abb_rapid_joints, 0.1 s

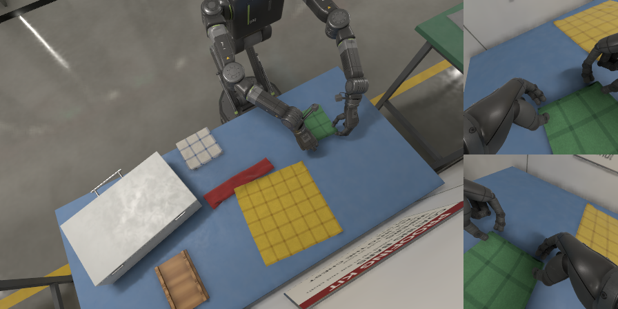R joints 81 15 -83 41 85 -51 27, 690 -90 880, -17 33 -93, 99 8 -15, 25, tips 15 27 124, 24 67 125, 6 67 125, -10 40 66, -22 39 60. L joints 87 5 -104 28 109 -46 20, 702 54 881, -18 -32 -93, -98 9 15, 25, tips 15 -27 125, 24 -67 126, 6 -67 125, -10 -40 66, -21 -39 60. Torso joints 289. Base. Camera 1008 -604 2019, -36 13 -92, 48 87 -6
T_ROB_R: MoveAbsJ [81.0,15.0,-82.6,40.9,85.4,-51.2,26.8], vmax, fine, tool0;
T_ROB_R: g_MoveTo 25.1;
T_ROB_R: Set_thumb [15.0,26.7,124.0];
T_ROB_R: Set_index [23.8,66.9,125.3];
T_ROB_R: Set_middle [6.2,66.6,125.4];
T_ROB_R: Set_ring [-9.9,39.9,65.9];
T_ROB_R: Set_little [-21.7,39.4,59.7];
T_ROB_L: MoveAbsJ [87.0,5.4,-103.7,28.0,109.4,-46.0,20.5], vmax, fine, tool0;
T_ROB_L: g_MoveTo 24.6;
T_ROB_L: Set_thumb [14.8,-27.2,124.6];
T_ROB_L: Set_index [23.5,-66.8,125.7];
T_ROB_L: Set_middle [6.3,-66.9,125.4];
T_ROB_L: Set_ring [-9.7,-40.2,66.1];
T_ROB_L: Set_little [-20.9,-38.8,59.7];
Set_torso [289.4];
Set_base [0.0,0.0,0.0];

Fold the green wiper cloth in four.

T_ROB_R: MoveAbsJ [81.0,15.0,-82.4,40.8,84.4,-49.0,26.6], vmax, fine, tool0;
T_ROB_R: g_MoveTo 26.0;
T_ROB_R: Set_thumb [15.2,26.9,124.1];
T_ROB_R: Set_middle [6.2,67.1,125.4];
T_ROB_R: Set_ring [-9.9,39.9,65.7];
T_ROB_R: Set_little [-21.4,39.5,59.2];
T_ROB_L: MoveAbsJ [87.1,6.5,-103.9,30.2,108.1,-42.7,21.5], vmax, fine, tool0;
T_ROB_L: g_MoveTo 25.7;
T_ROB_L: Set_thumb [14.9,-27.3,124.6];
T_ROB_L: Set_index [23.5,-67.3,125.7];
T_ROB_L: Set_middle [6.3,-67.4,125.4];
T_ROB_L: Set_ring [-9.8,-40.3,66.2];
T_ROB_L: Set_little [-20.6,-38.7,59.6];
